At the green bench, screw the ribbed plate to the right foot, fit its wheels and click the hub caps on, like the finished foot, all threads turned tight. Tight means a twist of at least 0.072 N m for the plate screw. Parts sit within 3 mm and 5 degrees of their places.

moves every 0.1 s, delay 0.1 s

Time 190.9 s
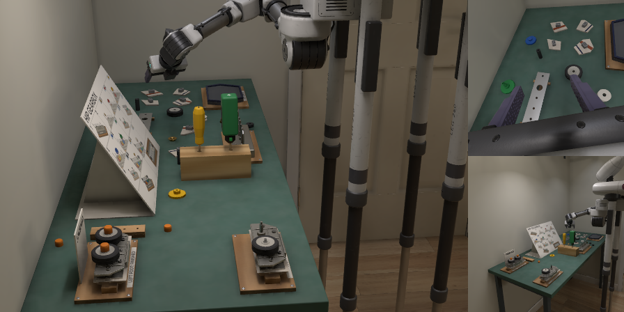C525 R442658749469563571591500541074e528600764

R512537542500509500500
R512536539500508500500
R511531532500507500500
R508525524500505500500
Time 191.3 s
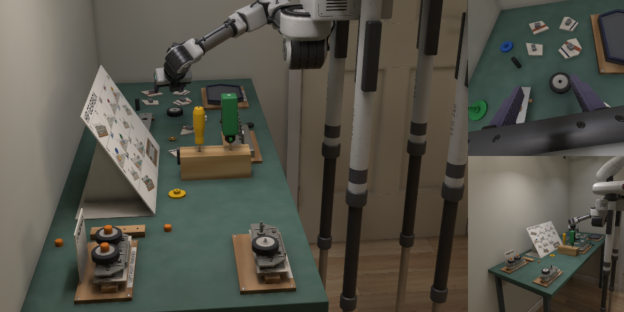C525 R447673766478563575596500529074e534607766

R505518517500503500500
R504512511500502500500
hold
hold
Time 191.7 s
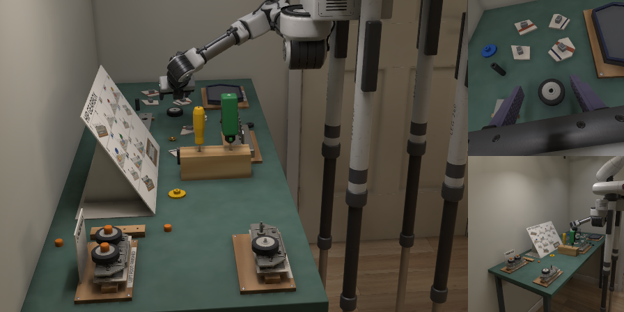C525 R450681774482563576597500523074e536612766

hold
hold
R499506503
R498513506
R498521508
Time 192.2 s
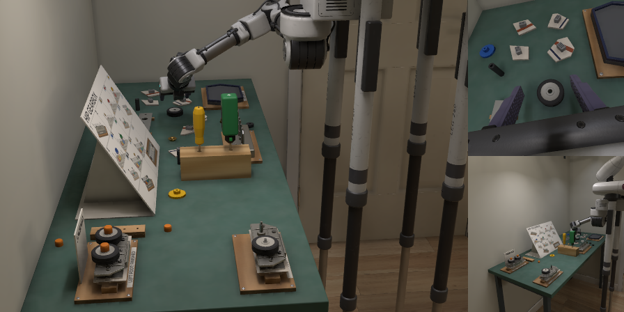C525 R450682774482563576597500523074e536612766

R499524507
R500523505
R500519502
R500514500
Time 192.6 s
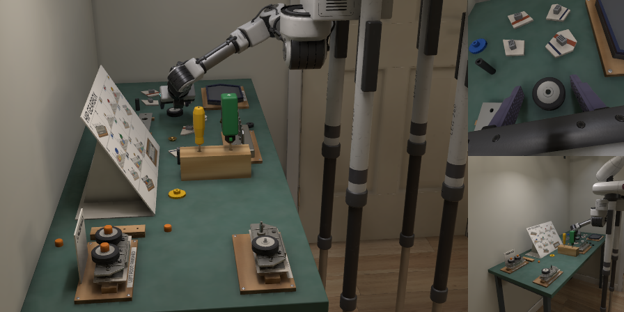C525 R449691777482563576597500523074e535617766

R500510500
hold
hold
hold
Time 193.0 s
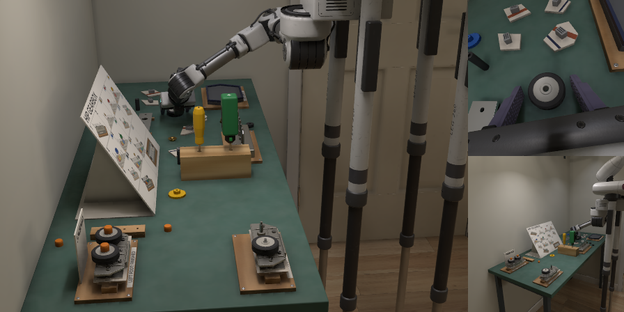C525 R449695777482563576597500523074e535620766

R500500500500500500460
R500500500500500500460
R500500500500500500460
hold
R500500500500500500460
R500500500500500500460
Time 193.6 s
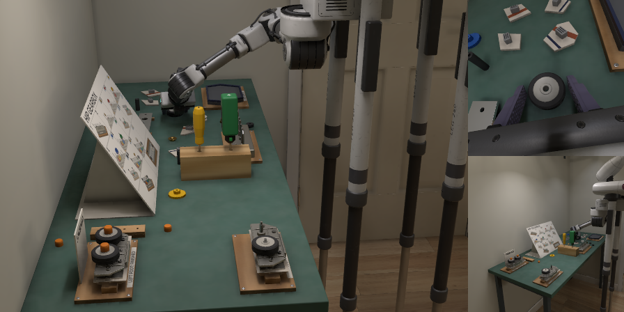C525 R449695777482563576597500523057e535620766

R500500500500500500490
R500500500500500500490
R500500500500500500490
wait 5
R500492500
R499483499
R499472497
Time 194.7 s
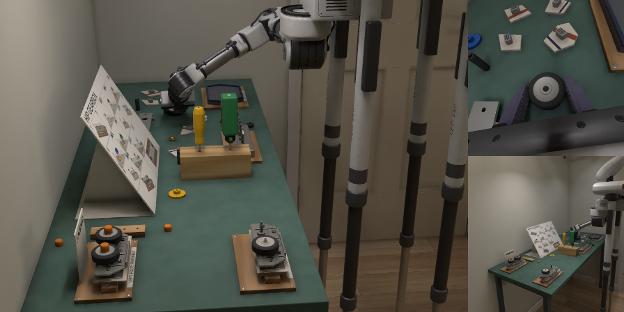C525 R449693777482563576597500523055e535620766

R498464493499499500500
R496456484498497500500e502472499
R494451476498496499500
R492451468498494499500
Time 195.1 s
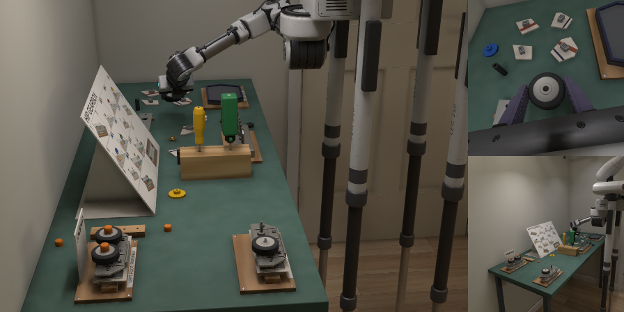C525 R448678773480564574597500526055e536611766

R490454464497493499500
R490457459497492499500
R490461456496492499500
R491464453496491498500
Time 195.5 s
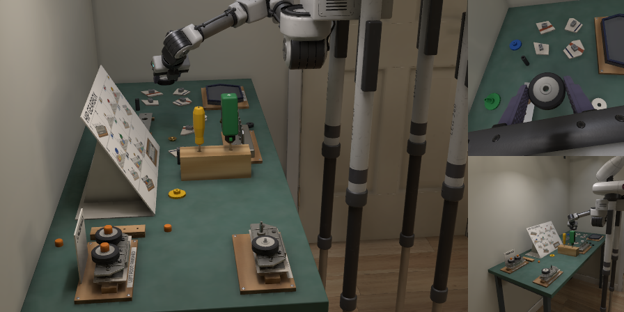C525 R444660757474567569594500535055e534601765

R491467451496490498500e484482493
R492469449497490498500e481482492
R493471447497489498500e479484491
R495473445497488498500e478487490
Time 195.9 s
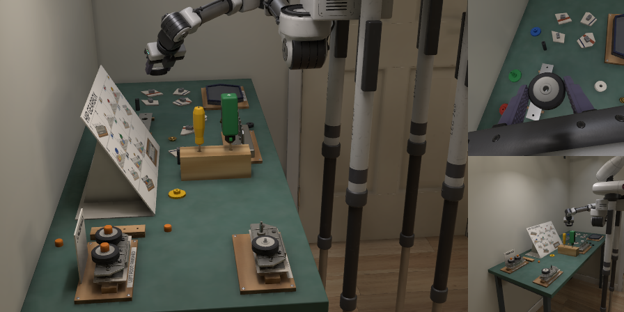C525 R441646737467571562588500548055e528594762

R496475445497488498500e477487489
R498477444497488498500e475489488
R499478443497487498500e474489486
R501479442498486498500e473489485
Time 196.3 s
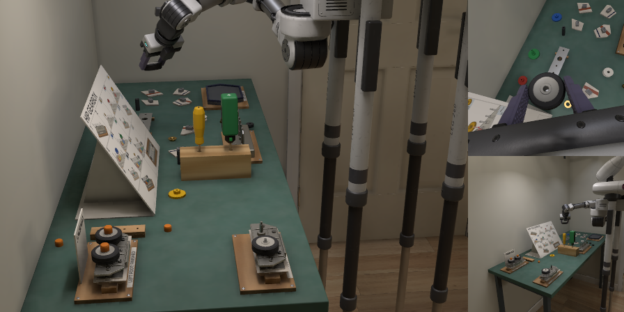C525 R440636714459575552578500562055e518589758

R503481442498486498500e472489483
R505483442498486498500e472489481
R507485442498486499500e472489479
R509486441499485499500e472489477
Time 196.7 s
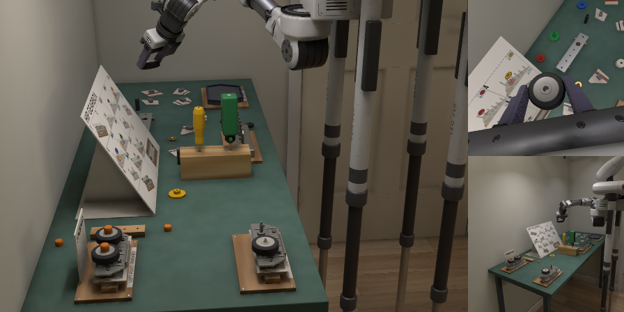C525 R441629691452577541565500576055e507584751

R511487441499484499500e472490475
R514488441499484499500e472490473
R516490442499484499500e473489471
R519492442500483499500e474489468
